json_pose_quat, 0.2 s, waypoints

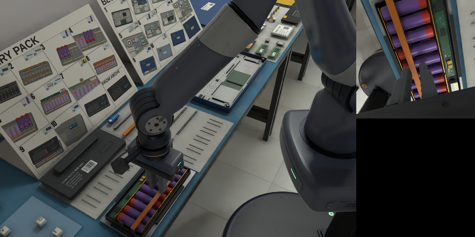R 499 120 52, 0 0 -100, 84 -55 0, 16. Camera 464 591 687, -2 -74 -68, -100 4 -1
{"arm": {"position": [0.499, 0.120, 0.052], "rotation": [0.000, -0.879, -0.477, 0.002], "gripper": 0.016}}

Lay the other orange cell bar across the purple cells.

{"arm": {"position": [0.508, 0.078, 0.065], "rotation": [0.000, -0.879, -0.476, 0.002], "gripper": 0.036}}
